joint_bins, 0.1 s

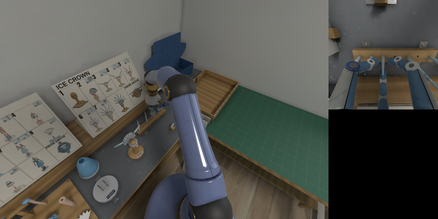R joints -3 49 8 73 -7 59 -88, 623 78 65, -1 0 -100, -17 99 0, 25, tips 0 -20 147, 18 10 147, -18 10 147. Torso joints 500. Base. Camera 19 135 725, 67 -14 -73, -20 -98 0

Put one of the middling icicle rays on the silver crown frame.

128 128 128 128 128 128 128 45 128 128 128 128 128 128 128 128 128 128 128 128 128
